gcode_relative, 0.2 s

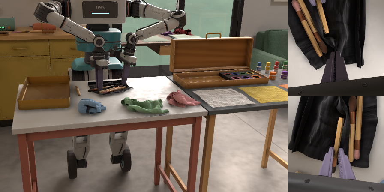R 380 -47 20, 0 0 -100, 95 30 0, 14. L 326 102 23, 0 -17 -99, -98 -18 3, 2. Base. Camera 2111 -300 618, -90 27 -35, 27 96 3

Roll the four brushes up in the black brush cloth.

T1 G91 G1 X0.0 Y0.0 Z0.0 A0.0 B0.0 C0.0 S10.4
T2 G91 G1 X-2.3 Y6.6 Z1.0 A0.0 B0.0 C0.0 S0.0
